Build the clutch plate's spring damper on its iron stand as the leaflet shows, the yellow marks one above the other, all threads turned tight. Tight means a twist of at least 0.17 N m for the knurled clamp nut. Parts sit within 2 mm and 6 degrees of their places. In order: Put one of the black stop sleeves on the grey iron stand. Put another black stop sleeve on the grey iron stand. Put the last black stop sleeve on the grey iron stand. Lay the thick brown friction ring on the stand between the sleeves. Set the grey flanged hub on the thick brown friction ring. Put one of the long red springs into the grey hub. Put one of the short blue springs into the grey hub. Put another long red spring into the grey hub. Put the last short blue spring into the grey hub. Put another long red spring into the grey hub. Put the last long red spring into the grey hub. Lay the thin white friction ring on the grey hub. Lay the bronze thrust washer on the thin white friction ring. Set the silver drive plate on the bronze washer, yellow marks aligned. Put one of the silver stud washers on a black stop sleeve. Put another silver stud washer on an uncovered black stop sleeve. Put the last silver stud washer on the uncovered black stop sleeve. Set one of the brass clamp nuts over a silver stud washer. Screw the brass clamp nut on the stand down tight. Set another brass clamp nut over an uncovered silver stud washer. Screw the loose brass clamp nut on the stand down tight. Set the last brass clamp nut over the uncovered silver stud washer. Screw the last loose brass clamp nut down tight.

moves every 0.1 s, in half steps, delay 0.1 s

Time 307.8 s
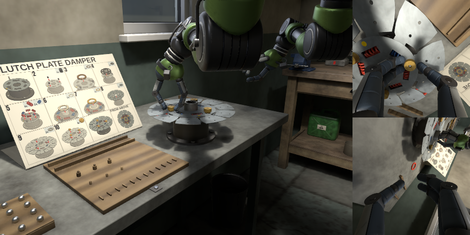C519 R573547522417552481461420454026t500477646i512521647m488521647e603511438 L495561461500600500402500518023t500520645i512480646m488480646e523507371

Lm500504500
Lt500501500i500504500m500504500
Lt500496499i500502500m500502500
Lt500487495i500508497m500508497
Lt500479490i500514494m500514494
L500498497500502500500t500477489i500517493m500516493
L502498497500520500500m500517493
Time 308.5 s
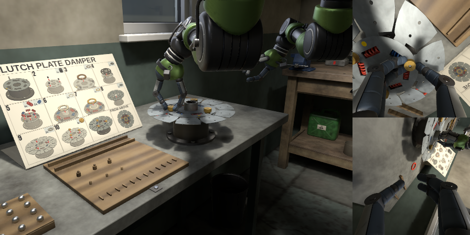C519 R573547522417552481461420454026t500477646i512521647m488521647e603511438 L495561460500600501402500518015t500516645i512483646m488484646e523507371

L502498497500542500500
L502498497500558500500
L502496497500566500500
L502498497500570500500
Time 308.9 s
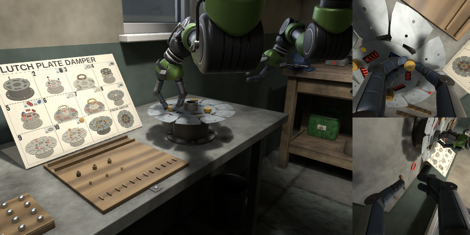C519 R573547522417552481461420454026t500477646i512521647m488521647e603511438 L495561461500600500406500534013t500515644i512484646m488485646e523507369

L501498496500570500500
L501498496502572501500m500513495
L499498494502568501500
L499498494502558501500
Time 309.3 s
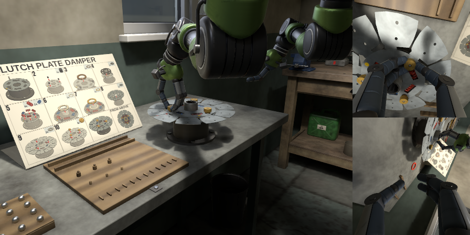C519 R573547522416552481461420454026t500477646i512521647m488521647e603511438 L495561461500600500425500566013t500515644i512484646m488487645e523509364

L500498497500500500500
hold
Li500518493m500511495
hold
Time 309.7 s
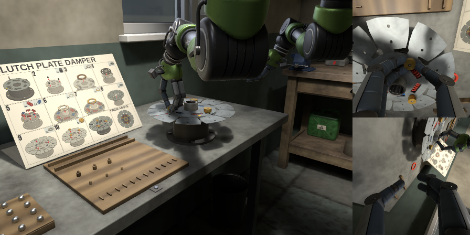C519 R573547522416552481461420454026t500477646i512521647m488521647e603511438 L495561461500600500434500575013t500515644i512483646m488487645e523509363

hold
Lt500481491i500517493
Lt500490496i500509497m500506497
Lt500501500i500500501m500500501
Lt500502500i500498500m500498500
Lt500503500i500497500m500497500
